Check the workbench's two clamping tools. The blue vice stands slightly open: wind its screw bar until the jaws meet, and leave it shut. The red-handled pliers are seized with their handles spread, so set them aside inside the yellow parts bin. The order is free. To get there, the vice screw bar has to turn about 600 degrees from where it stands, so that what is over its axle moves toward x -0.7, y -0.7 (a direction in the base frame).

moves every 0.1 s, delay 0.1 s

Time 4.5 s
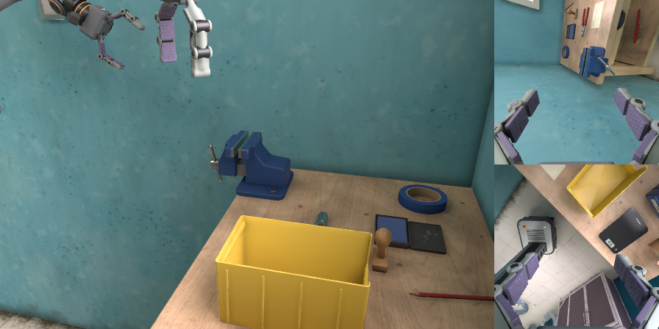C523 R479526412500600500549500413106e418504370 L426542551580551468445583495106e317462575

L492515491487498509500
L493511493490499507500
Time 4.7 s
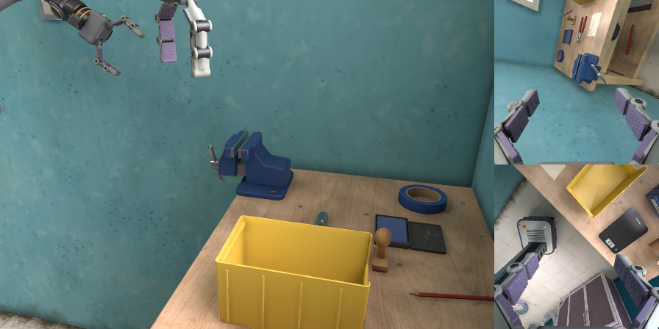C523 R479526412500600500549500413106e418504370 L425546549577552463440579486106e319463576

L495507496
L496503498497500502500
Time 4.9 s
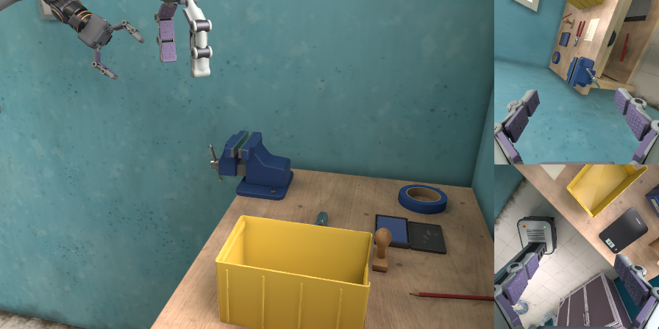C523 R479526412500600500549500413106e418504370 L424548547575553460437575479106e321463577

hold
L498499500
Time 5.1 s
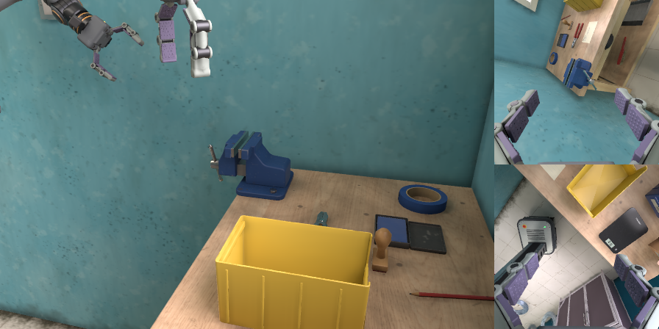C523 R479526412500600500549500413106e418504370 L423549547574553460436574478106e321464577

hold
hold
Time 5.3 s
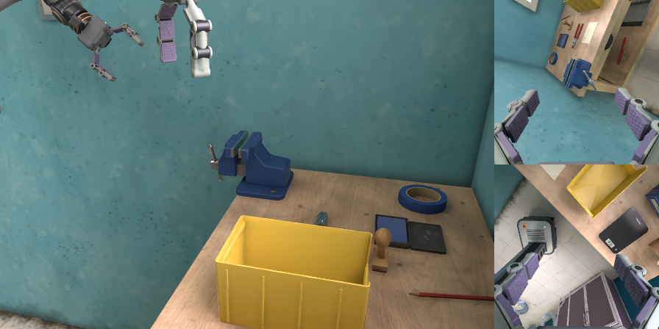C523 R478526412500600500549500413106e418504370 L423549547574553459436573478106e321463577

hold
R492500508504498503500
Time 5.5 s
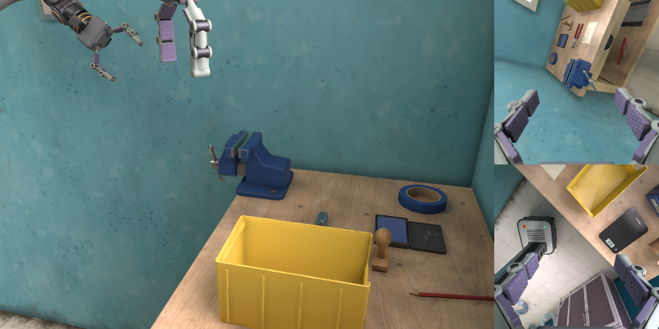C523 R479526412500600500549500413106e418504370 L423549547574553459436573478106e321463577

R485501517509495507500
R475500531517492513500
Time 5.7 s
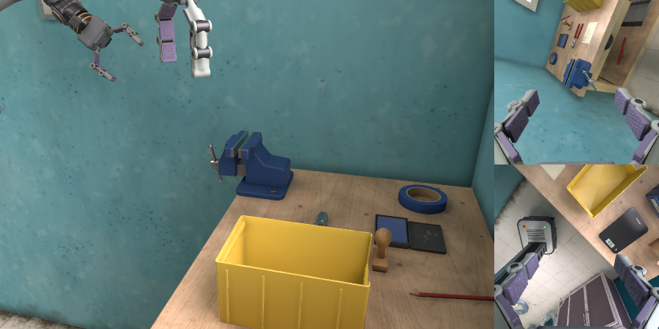C523 R478526413499600502550502413106e419504370 L423549547574553459436573478106e321463577

R467497541523489519500
R460490548528487523500
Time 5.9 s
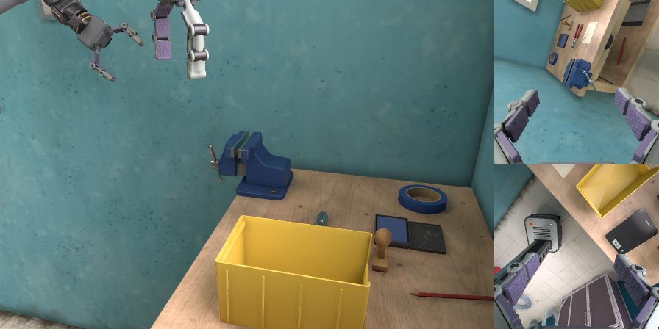C523 R474526417492599510553513416106e419505370 L423549547574553459436573478106e321463577

R456482551532487525500
R456474549533488526500
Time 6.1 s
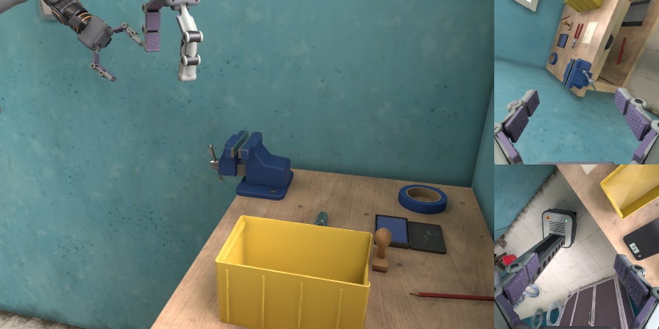C523 R469525424478595522556531423106e418502370 L423549547574553460436573478106e321463577

R460469545533490525500
R467469535528492522500
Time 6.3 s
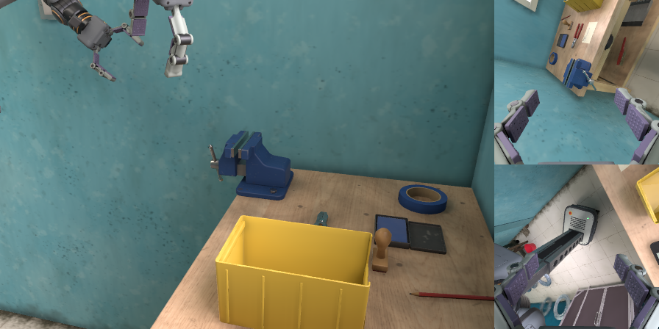C523 R462522432464586536556551434106e418501371 L423549547574553459436573478106e321463577

R476473527523495517500
R484481516515497511500
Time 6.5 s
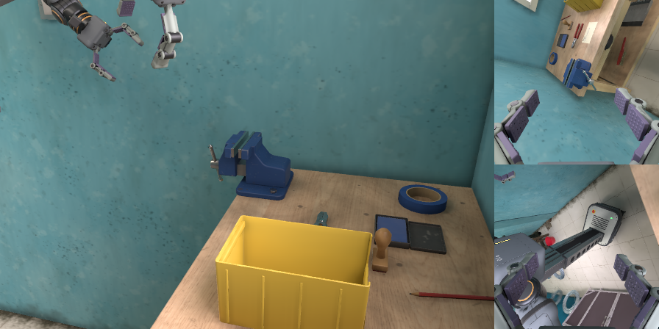C523 R457517438453575546551566445106e419501371 L423549547574553459436574478106e321463577

hold
hold
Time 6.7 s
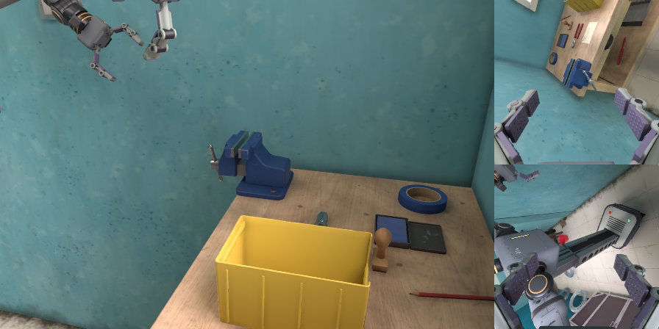C523 R455514440448568551548573451106e419502371 L423549547574553459436574478106e321463577

hold
hold
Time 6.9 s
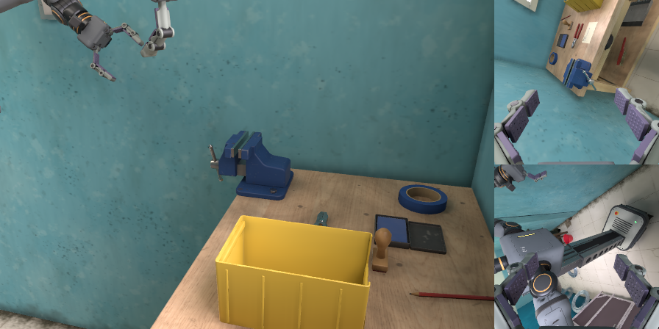C523 R454513441447567552547574453106e419502371 L423549547574553459436574478106e321463577

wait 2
R497499500
R496499500
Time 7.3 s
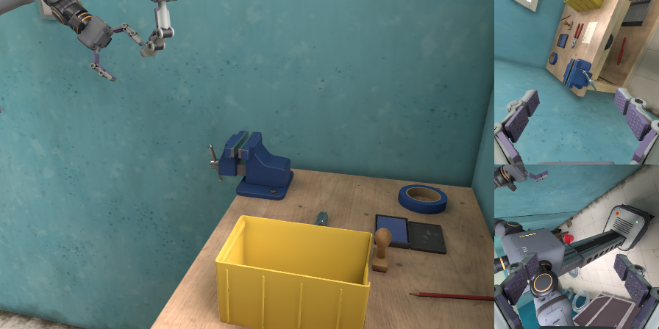C523 R454513441447566552547575453106e419502371 L423549547574553459436574478106e321463577

hold
hold
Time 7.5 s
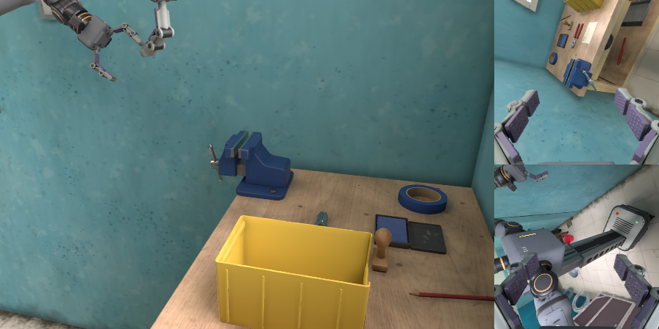C523 R454513441447567552547575453106e419504371 L423549547574553459436574478106e321463577

R497499500
hold
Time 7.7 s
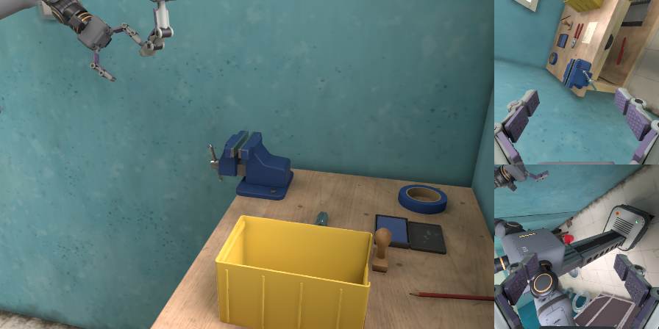C523 R454513441447567552547575453106e420504371 L423549547574553459436573478106e321463577

hold
L499502511497493502460
L500505521494486504460
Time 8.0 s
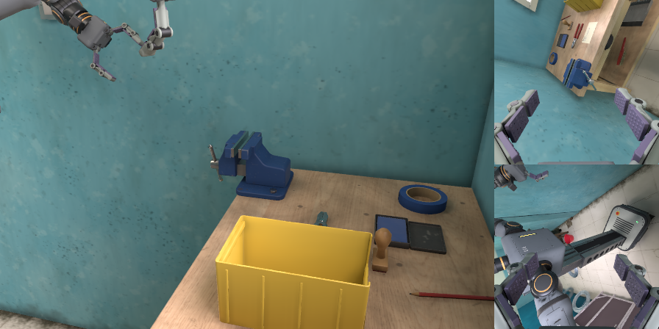C523 R454513441447567552547575453106e419504371 L423549547574553460436573478106e321464577

L500507529490480505460
L500509533489478506500
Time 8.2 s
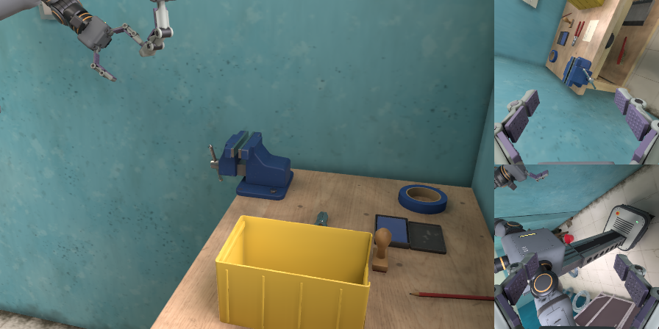C523 R454513440447566552547575453106e420504371 L424550550576553463436571471102e317469582

L498510532489478506460
L497511529489479506460
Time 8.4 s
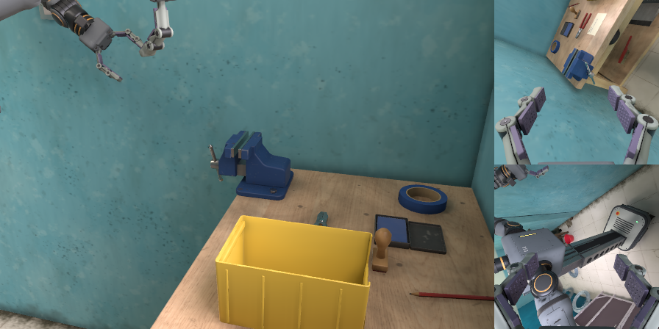C523 R454513441447566552547575453106e420504371 L424551555579553469438567459078e312477587

L496512525489480505460
L495513522489481505460
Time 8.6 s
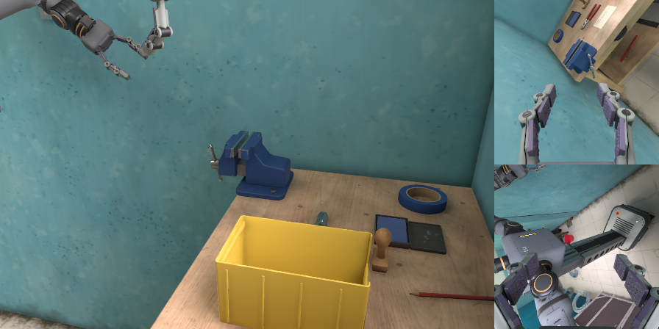C523 R454513441447566552547575453106e420504371 L424553559580554475442563448048e308485591

L494515519489483505460
L493516516489484505500
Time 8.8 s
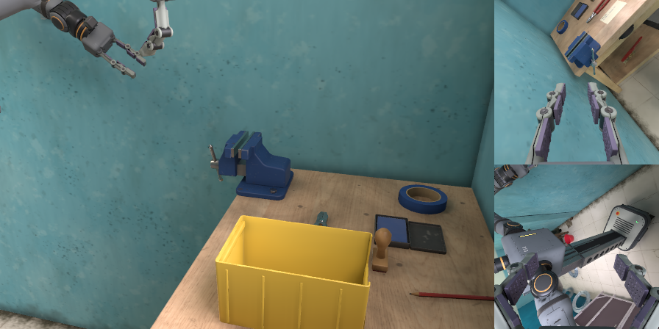C523 R454513441447566552547575453106e420504371 L424555563581554479446558439019e303496594

L493517512489486505500
L493518508488487505500e486560504
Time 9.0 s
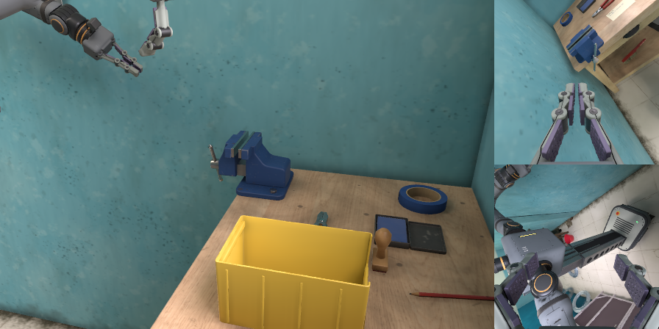C523 R454513441447566552547575453106e420504371 L423558565582555483450553431000e300506595

L493518504487488505500e488562500
L493518500486489505500e490556498
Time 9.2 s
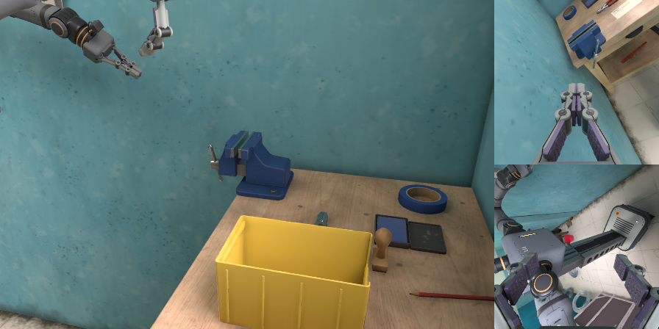C523 R454513441447567552547575453106e420504371 L422561566581556485454547425000e298515596

L493517497486490505500e492555494
L493516494485491505500e494551492
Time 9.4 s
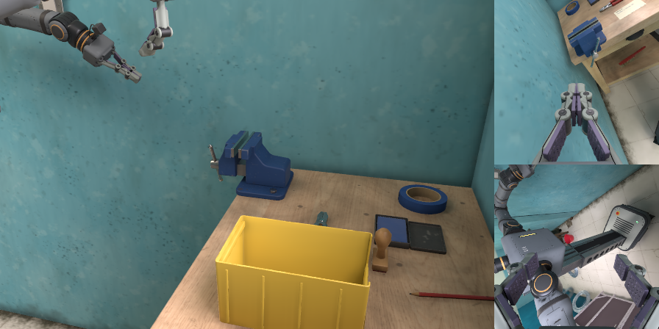C523 R454513441447567552547575453106e419504371 L422563566581557485457540419000e297523595

L494515491484492504500e495558488
L496513488483494503500
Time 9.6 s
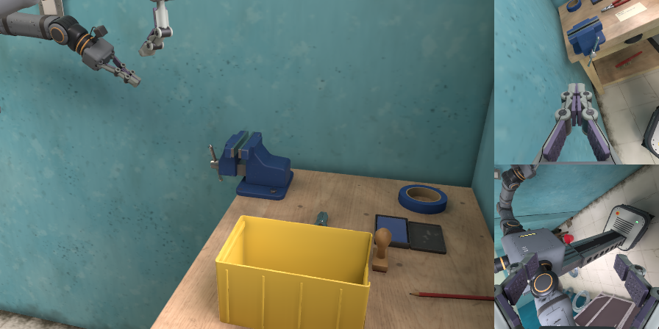C523 R454513441447567552547575453106e419504371 L421566566580558485460532414000e296532594

L498510485483495502500
L500507482483496500500
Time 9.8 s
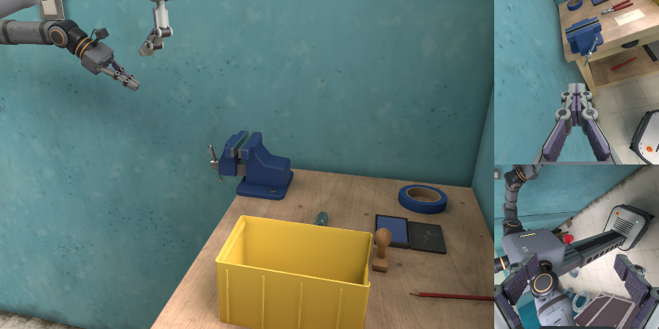C523 R454513441447567552547575453106e420504371 L421568564580557482463523410000e296541591

L502504481483496499500
L503503480484498498500
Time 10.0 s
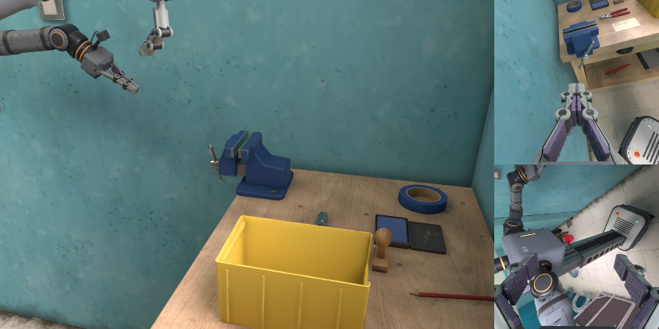C523 R454513441447567552547575453106e420504371 L421570561580556479465515408000e296550587

L505503481485499497500
L506504481487501496500
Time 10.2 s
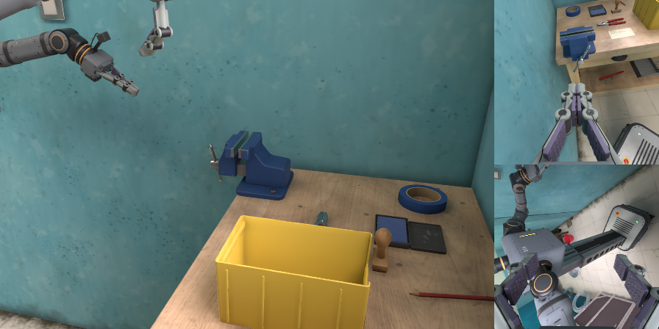C523 R454513441447567552547575453106e420504371 L422570558581553475467507406000e297559582

L506504481488502495500
L507503480490503494500
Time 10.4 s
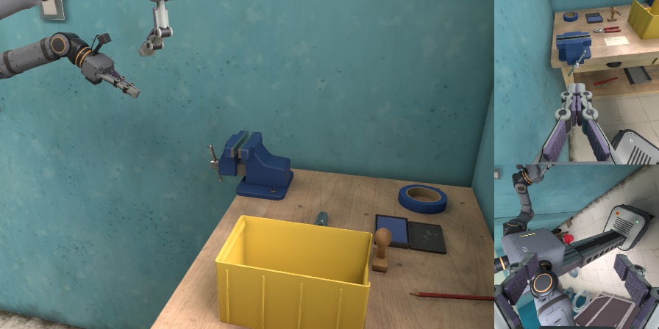C523 R454513441447567552547575453106e420504371 L423571555582549471466501406000e298568575

L508502480491504492500
L509500480492504491500
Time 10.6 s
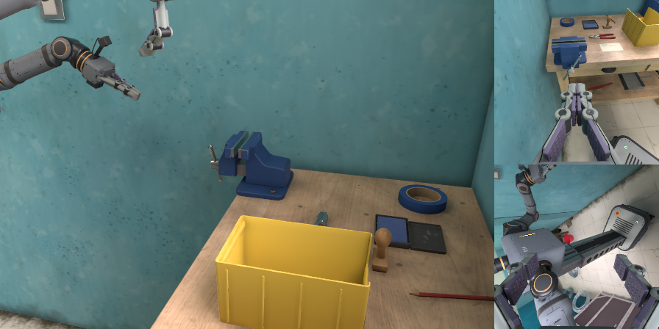C523 R454513441447567552547575453106e420504371 L424572552583545467465497406000e300575568

L511498480492505489500
L511497482493504488500
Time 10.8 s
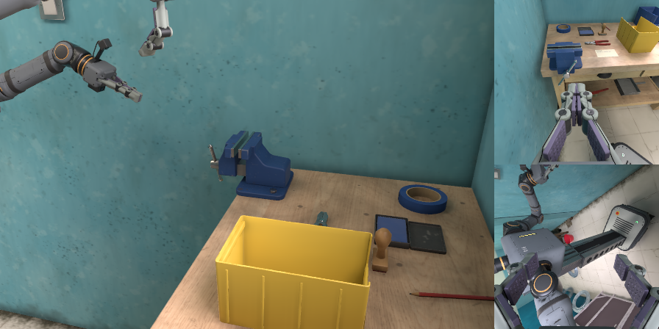C523 R454513441447567552547575453106e420504371 L426572549585539464463495407000e303581561

L509497487
L504498492497501494500
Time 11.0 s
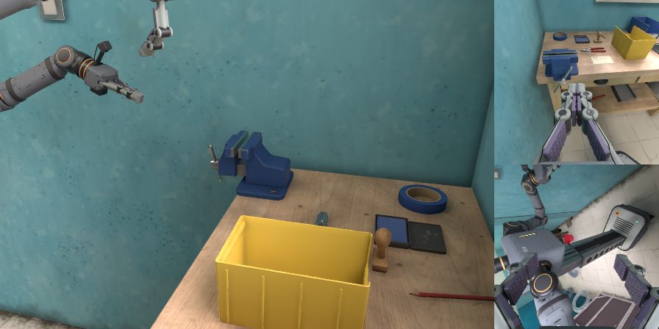C523 R454513441447567552547575453106e420504371 L428571546586532460460494409000e305585554

hold
L499499500
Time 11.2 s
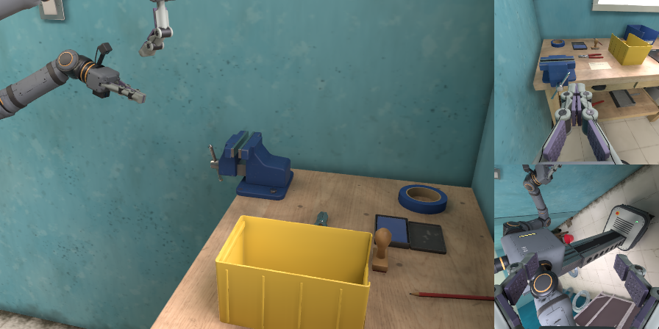C523 R454513441447567552547575453106e420504371 L429571545587529460459494409000e306586551

hold
hold
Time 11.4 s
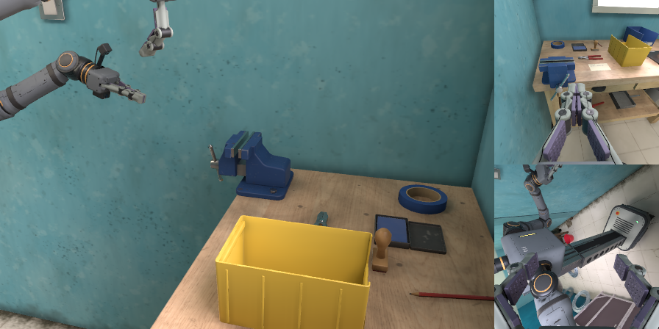C523 R454513441447567552547575453106e420504371 L429571545587528460460494409000e306586551

hold
hold
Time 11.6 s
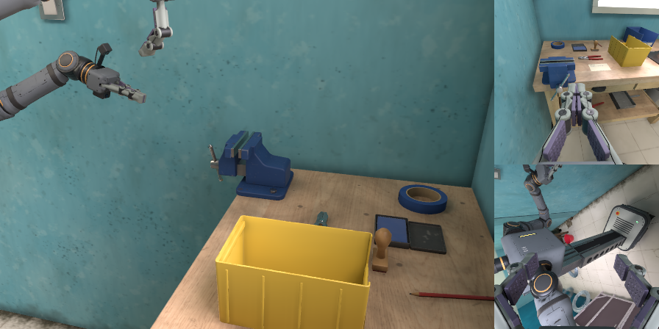C523 R454513441447566552547575453106e420504371 L429571545587528460459494409000e306586551

L498499500
L497499501
hold
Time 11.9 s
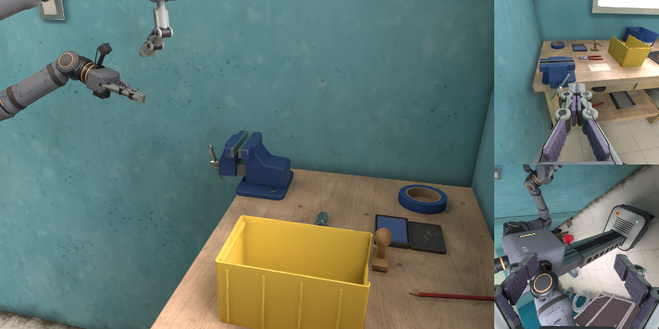C523 R454513441447566552547575453106e420504371 L429571545587528460460494409000e306586551

L497499501
hold
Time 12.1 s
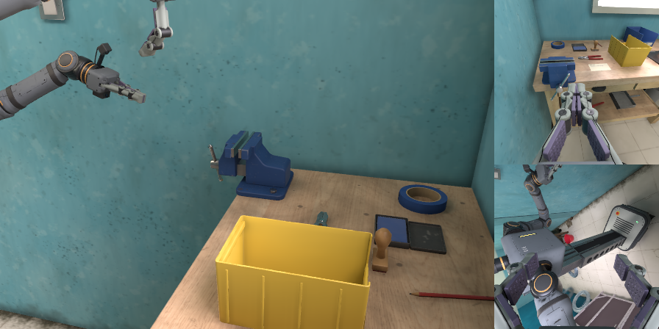C523 R454513441447566552547575453106e420504371 L429571545587528460460494409000e305586552

hold
hold
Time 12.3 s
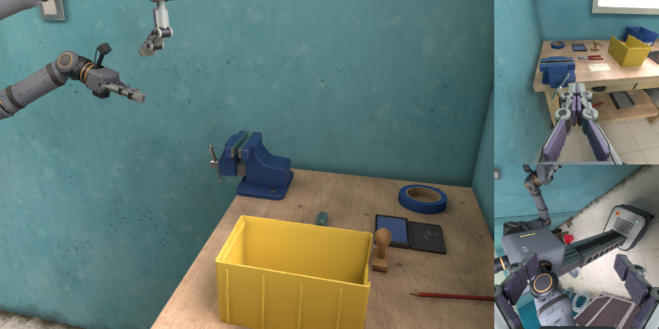C523 R454513441447566552547575453106e420504371 L429571545587528460460494409000e305586552

L504506503499501498500
L511514506497501496500
L523528509494501492500
